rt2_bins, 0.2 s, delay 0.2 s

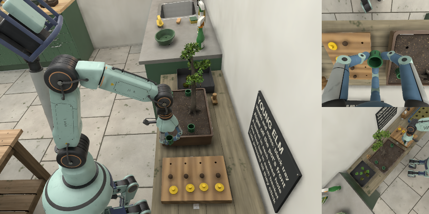R 358 -139 152, 0 -2 -100, 88 48 -1, 30, tips 0 -24 146, 20 12 146, -20 11 146. Base. Camera 118 -694 911, 28 68 -68, 87 -47 -12

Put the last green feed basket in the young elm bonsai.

0 144 151 131 129 127 129 228 128 128 128 128 128 128 128 128 128 128 128 128
